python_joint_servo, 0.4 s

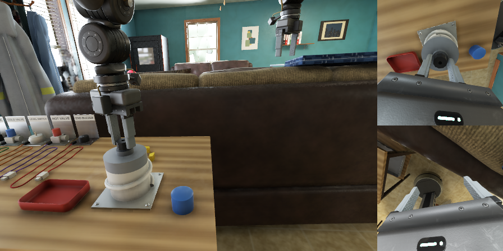R joints 138 39 -131 109 -72 32 152, 487 -334 316, 0 0 -100, 0 -100 0, 110. L joints 112 44 -128 102 -66 11 -106, 519 368 138, 0 0 -100, -94 -33 0, 39. Torso joints 692. Camera 105 500 311, 74 -59 -33, -64 -77 -5
right.servo_j([2.414, 0.679, -2.281, 1.903, -1.258, 0.552, 2.650])
right.gripper.move(0.110)
left.servo_j([1.959, 0.767, -2.225, 1.777, -1.146, 0.195, -1.842])
left.gripper.move(0.039)
torso.move(0.692)

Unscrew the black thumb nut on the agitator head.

right.servo_j([2.413, 0.680, -2.282, 1.903, -1.257, 0.550, 2.651])
left.servo_j([1.962, 0.765, -2.233, 1.777, -1.141, 0.197, -2.584])
left.gripper.move(0.000)
